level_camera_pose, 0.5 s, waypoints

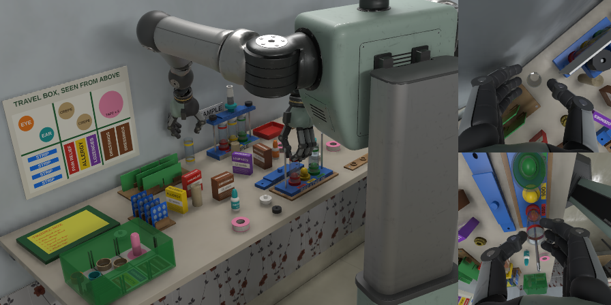R 146 740 1540, -13 98 -18, 68 -5 -73, 27, tips 0 -21 144, 23 17 145, 0 24 147, -23 17 145. L -185 727 1753, -3 91 41, 100 4 -2, 43, tips 0 31 145, 23 -29 146, 0 -30 147, -23 -29 147. Base. Camera 1759, -3 42 91, 100 6 0
R537685635487598482568495427027t500500500i500500500m500500500r500500500 L454682688497591541600504498043t500500500i500500500m500500500r500500500 B500500500

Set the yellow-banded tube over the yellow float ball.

R537685635487598482568495427013t500506498m500490497 L454692688497591541600504498044
